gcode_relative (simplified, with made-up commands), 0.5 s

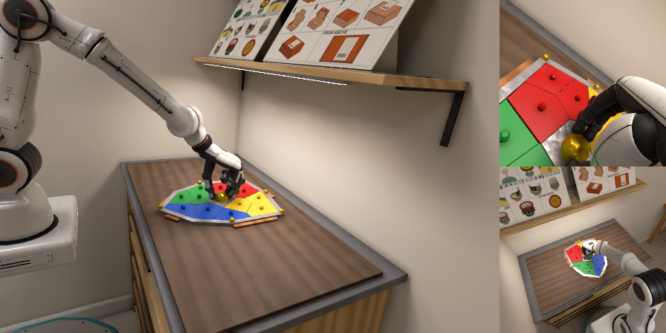R 625 -31 51, 2 1 -100, 100 2 2, 38, tips 21 36 177, 34 95 178, 9 95 178, -14 60 80, -31 60 72. Base. Camera 254 -886 482, 46 83 -33, 89 -45 9

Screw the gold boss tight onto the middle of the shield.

G91 G1 X-0.2 Y0.1 Z0.0 A0.2 B0.2 C-10.7 S22.7
